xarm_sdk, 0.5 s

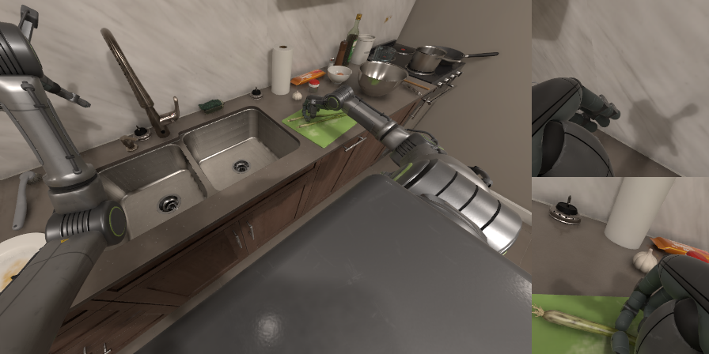R 651 -680 923, 28 11 -95, 87 -44 21, 0, tips 21 44 129, 22 64 131, 7 52 80, -12 49 71, -25 48 64. L 794 141 1224, 55 -17 -81, -55 -81 -21, 114, tips 18 13 147, 25 -124 148, 5 -124 149, -15 -125 145, -33 -123 122. Camera 117 -48 1462, 49 -36 -79, -59 -81 0
right.set_servo_cartesian([650.7, -679.5, 923.2, 167.8, -12.5, 65.9])
right.set_gripper_position(0)
right.move_thumb(20.6, 43.8, 128.6)
right.move_index(22.3, 63.5, 130.8)
right.move_middle(7.4, 52.5, 79.6)
right.move_ring(-11.5, 49.3, 70.8)
right.move_little(-25.4, 48.3, 63.9)
left.set_servo_cartesian([793.9, 141.2, 1224.2, -165.6, -32.7, -42.4])
left.set_gripper_position(850)
left.move_thumb(17.9, 12.6, 147.0)
left.move_index(25.1, -124.1, 148.4)
left.move_middle(4.8, -124.5, 149.1)
left.move_ring(-14.9, -125.3, 144.6)
left.move_little(-33.4, -123.0, 122.4)

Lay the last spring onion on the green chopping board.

right.set_servo_cartesian([650.7, -679.5, 923.1, 167.8, -12.5, 65.9])
right.set_gripper_position(49)
right.move_thumb(20.5, 38.5, 128.3)
right.move_index(21.1, 73.3, 130.1)
right.move_middle(7.5, 52.5, 87.2)
right.move_ring(-11.5, 48.6, 77.7)
right.move_little(-25.5, 47.1, 70.3)
left.set_servo_cartesian([793.8, 141.2, 1224.2, -165.6, -32.7, -42.4])
